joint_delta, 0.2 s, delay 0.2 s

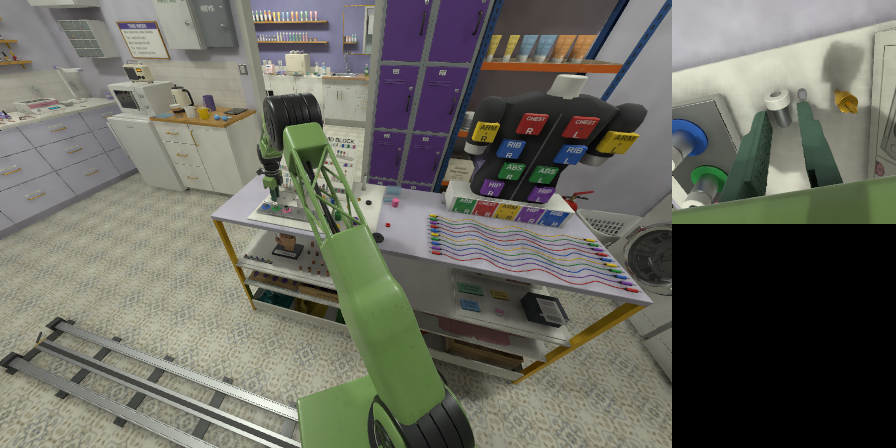R joints -12 52 73 3 53 -51, 1024 209 862, 3 5 -100, 88 -48 0, 26. Torso joints 564. Base. Head -16 40. Camera 22 172 1495, 74 -21 -64, -27 -96 0

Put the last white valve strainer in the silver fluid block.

R500500501500498500485 B500500500 E500500
